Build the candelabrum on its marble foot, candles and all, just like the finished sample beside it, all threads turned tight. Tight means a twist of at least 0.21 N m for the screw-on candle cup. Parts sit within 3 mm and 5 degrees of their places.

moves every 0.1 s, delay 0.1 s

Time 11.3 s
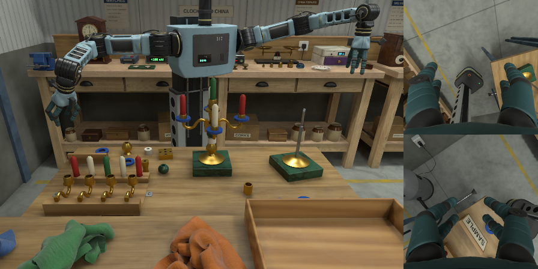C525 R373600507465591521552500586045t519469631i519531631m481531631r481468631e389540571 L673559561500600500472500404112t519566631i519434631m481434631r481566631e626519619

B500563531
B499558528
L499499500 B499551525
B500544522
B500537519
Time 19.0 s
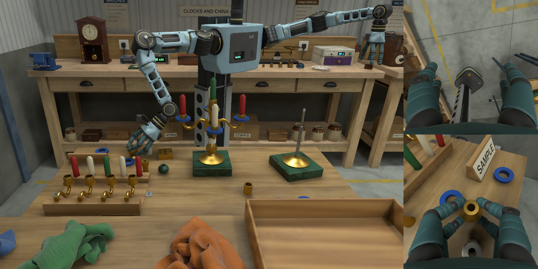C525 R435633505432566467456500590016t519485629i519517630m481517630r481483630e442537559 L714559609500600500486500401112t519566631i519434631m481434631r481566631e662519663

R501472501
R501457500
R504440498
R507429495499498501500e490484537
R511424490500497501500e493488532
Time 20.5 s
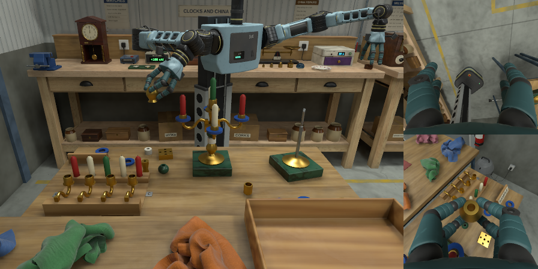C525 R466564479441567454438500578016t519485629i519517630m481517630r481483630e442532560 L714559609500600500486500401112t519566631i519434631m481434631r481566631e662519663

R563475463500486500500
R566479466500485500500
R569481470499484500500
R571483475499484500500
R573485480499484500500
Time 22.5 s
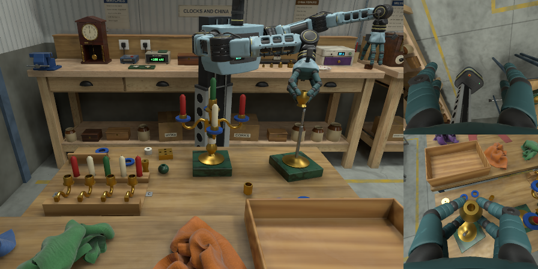C525 R589566474481568429403498525016t519485629i519517630m481517630r481483630e522536524 L715559609500600500486500401112t519566631i519434631m481434631r481566631e662520664

Ri501462475m501461473r501538474
Ri501462475m501461473r501538474
Ri501462475m501461473r501538474
R498499501500500499500i501462475m501461473r501538474
R498499501i502462475m501461473r501538474
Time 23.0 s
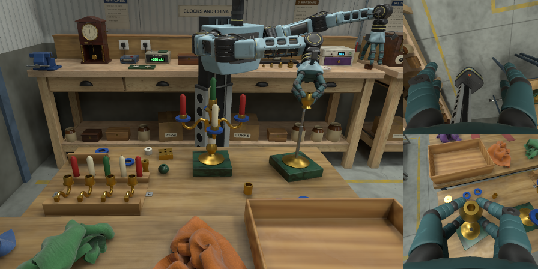C525 R592568475481568429403499524016t519485629i519517630m481517630r481483630e527536526 L715559609500600500486500401112t519566631i519434631m481434631r481566631e662520664

Ri502462475m502461473r502538474
R498499502i502462475m502461473r502538474
R500500508499500500500i502462475m502461473r502538474
R502502516499500501500t498521489i502462475m502461473r502538474e505498502
R504503521i502462475m502461473r502538474e506493503
R504503522i502462475m502461473r502538474
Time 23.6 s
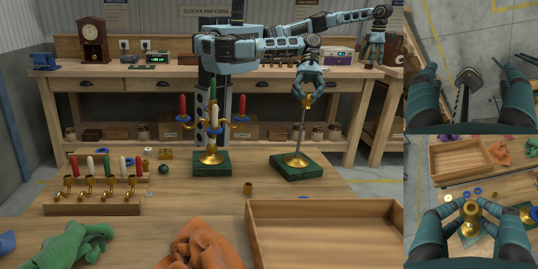C525 R593569478481567428403499524016t519484629i519517630m481517630r481483630e527536526 L715559609500600500486500401112t519566631i519434631m481434631r481566631e662520664

R502504515i502463475m502461473r502538474
R500505508500500500500t499522489i502463475m502461473r502538474
R498505502i502463475m502461473r502538474
R498506501i502463475m502461473r502538474
R498512501i502463475m502461473r502538474
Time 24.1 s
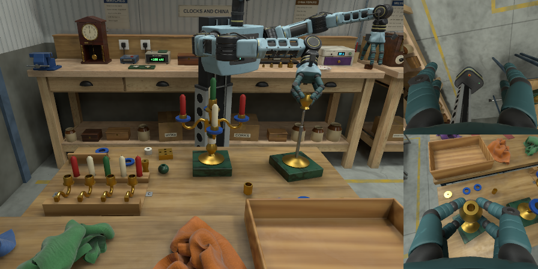C525 R594571483481567428403498524016t519484629i519517629m481517630r481483630e528535526 L715559609500600500486500401112t519566631i519434631m481434631r481566631e662520663

R499521501i502463475m502461473r502538474
R498532501i502463475m502461473r502538474
R498541501i502463475m502461473r502538474
R498546500i502463475m502461473r502538474
R499548500i502463475m502461473r502538474
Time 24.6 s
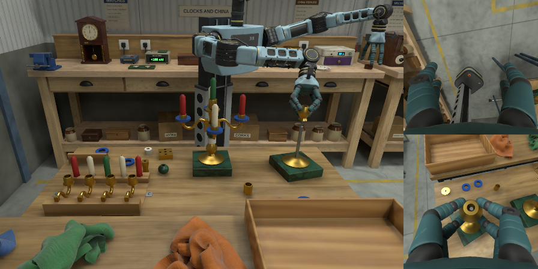C525 R594586483481567428403498524016t519484629i519517629m481517630r481483630e528542526 L715559609500600500486500401112t519566631i519434631m481434631r481566631e662520663

R499548501i502463475m502461473r502538474
R499549502i502463475m502461473r502538474
R499549501i502463475m502461473r502538474
R499548501i502463475m502461473r502538474
R499543501i502463475m502461473r502538474
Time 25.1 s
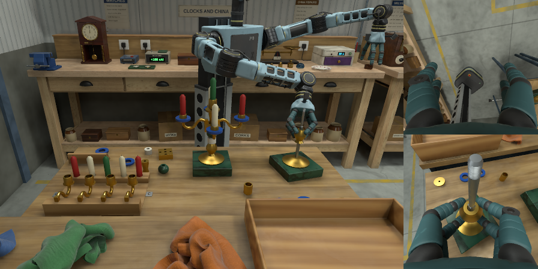C525 R594608483481567428403498524016t519484629i519517629m481517630r481483630e530552528 L715559609500600500486500401112t519566631i519434631m481434631r481566631e662520663

R499536501t499522490i502463475m502461473r502538474
R499526501i502463475m502461473r502538474
R499516501i502463475m502461473r502538474
R499508501i502463475m502461473r502538474
Ri502463475m502461473r502538474
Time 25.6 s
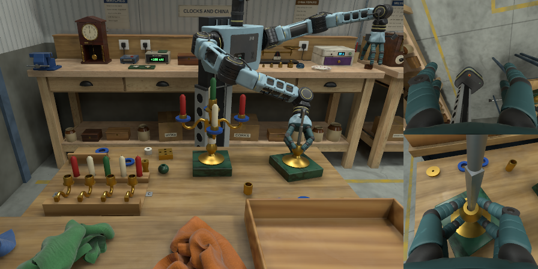C525 R594620483481567428403498524016t519484629i519517629m481517630r481483630e532557530 L715559609500600500486500401112t519566631i519434631m481434631r481566631e662520663

Ri502463475m502461473r502538474
R499499500i502463475m502461473r502538474
Ri502463475m502461473r502538474
R499500500t499517493i501470484m501469482r501531483
Rt500506498i501489496m501488496r501511496
Rt500499500i500501500m500501500r500499500
Rt500497500i500503500m500503500r500497500
Rt500495500i500504500m500504500r500495500
Rt500489501i500510500m500509500r500490500
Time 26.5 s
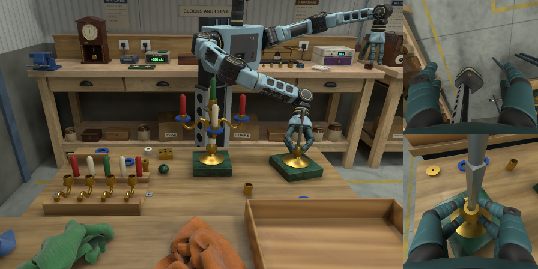C525 R594620483481567428403498524021t519482629i519519630m481520630r481481630e532558530 L715559610500600500486500401112t519566631i519434631m481434631r481566631e662520663

Rt500488502i500511501m500511501r500489501
Rt500492502i500508501m500508501r500493501
Rt500497501i500503501m500503501
hold
hold
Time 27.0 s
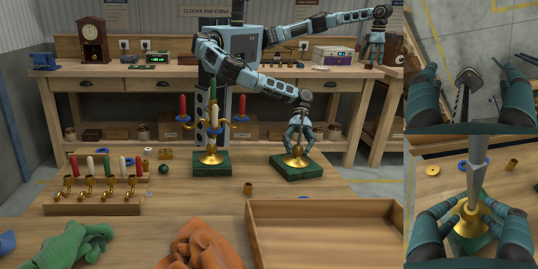C525 R594620483481567428403498524043t519470631i519530631m481530632r481471631e532558530 L715559610500600500486500401112t519566631i519434631m481434631r481566631e662520663

hold
hold
R498499500
R497500500
hold
R497500500
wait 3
R500493504
R501487509
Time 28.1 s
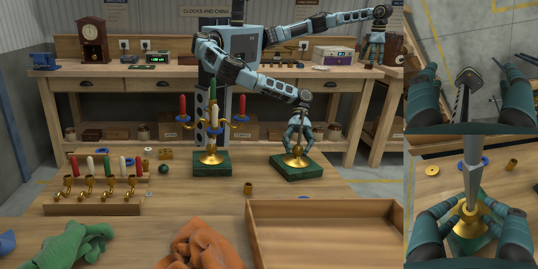C525 R594620483481567428403498524043t519470631i519530631m481530632r481471631e532558530 L715559610500600500486500401112t519566631i519434631m481434631r481566631e662520663

R502480515
R503476519
R502468527
R499462533500501500500e502479497
R488462538500503500500e496471494
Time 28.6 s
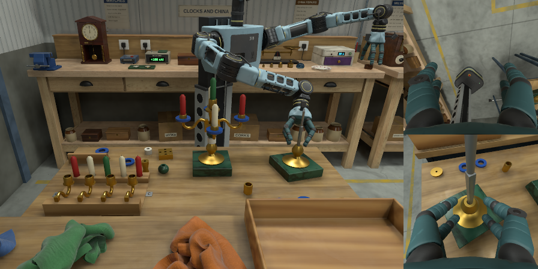C525 R595612489481567428403498524043t519470631i519530631m481530632r481471631e531554529 L715559610500600500486500401112t519566631i519434631m481434631r481566631e662520663

R475468539500506500500e492466493
R458481536500508501500e485463491
R444494532500510501500t500499500i500501500m500501500r500499500e480463492 Le500500497
R432507527500512501500e474473492
R425515523501514501500e468483492
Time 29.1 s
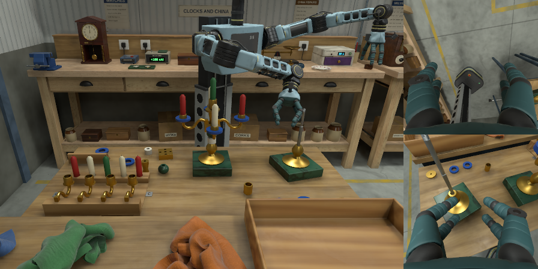C525 R583600505477566429405499530043t519470631i519530631m481530632r481470631e526539525 L715559610500600500486500401112t519566631i519434631m481434631r481566631e662520664

R423521519501514501500e462496492
R423525516500514501500e460503493
R423527515500514501500
R424527515500514501500
R424528516500514501500
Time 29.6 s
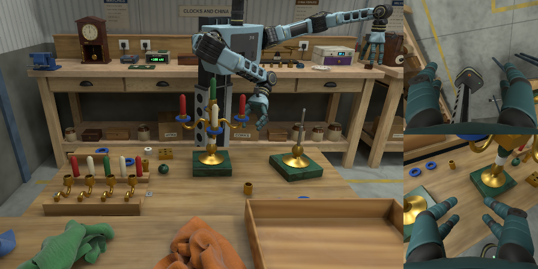C525 R551609513464566434412499548045t519469631i519530631m481530632r481470631e509537522 L715559609500600500486500401112t519566631i519434631m481434631r481566631e662520663

R424528517500514501500
R423527518500515501500
R424525519500515501500
R424522520500515501500
R424520521499516500500e437516526
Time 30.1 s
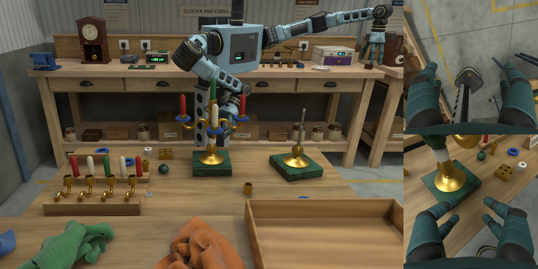C525 R518621521450566443424499565045t519469631i519530631m481530632r481470631e487543524 L714559609500600500486500401112t519566631i519434631m481434631r481566631e662520663

R423518521499516500500e429516537
R422515518499517501500e429512547
R421510512499518501500
R420504504499519502500
R422497492499519502500e456474549 Le500499498
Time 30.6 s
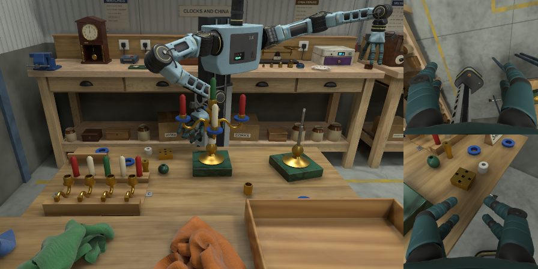C525 R484628528438565457442499582045t519469631i519530631m481530632r481470631e458547540 L714559609500600500486500401112t519566631i519434631m481434631r481566631e662520663

R426491480499518501500
R434484466499516501500
R446481458498514501500
R462483460499511501500
R477487468499507500500
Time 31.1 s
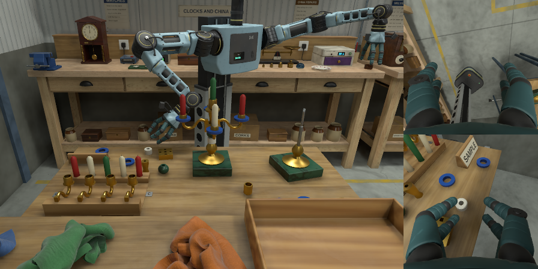C525 R451623517427563475468500595045t519469631i519530631m481530632r481470631e442537559 L714559609500600500486500401112t519566631i519434631m481434631r481566631e662519663

R489492481499504500500
hold
hold
hold
hold
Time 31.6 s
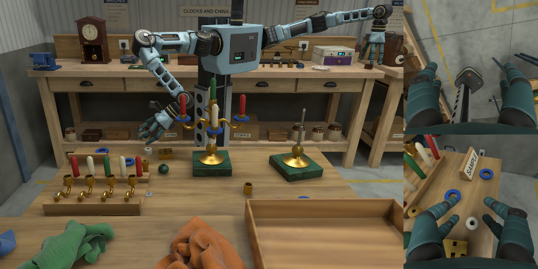C525 R446621511425563478473500596045t519469631i519530631m481530632r481470631e442537559 L714559609500600500486500401112t519566631i519434631m481434631r481566631e662519663

hold
hold
R501500501
hold
R501500501
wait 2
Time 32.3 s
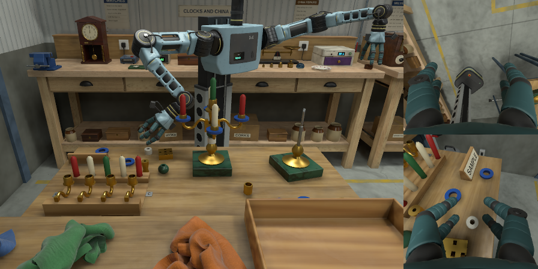C525 R447621511425563478472500596045t519469631i519530631m481530632r481470631e442537559 L714559609500600500486500401112t519566631i519434631m481434631r481566631e662519663

hold
R500508501
R500516501
R500526501
R499529501
R500526501
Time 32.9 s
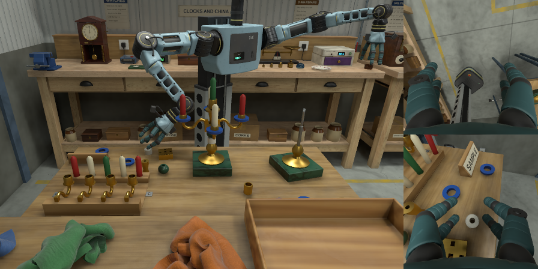C525 R447627511425563478472500596045t519469631i519530631m481530632r481470631e444538556 L714559609500600500486500401112t519566631i519434631m481434631r481566631e662519663

R500519501
R500510501
hold
hold
Rt500506500i500494500m500493500r500506500
R500500501t500504499i500495499m500495499r500504499
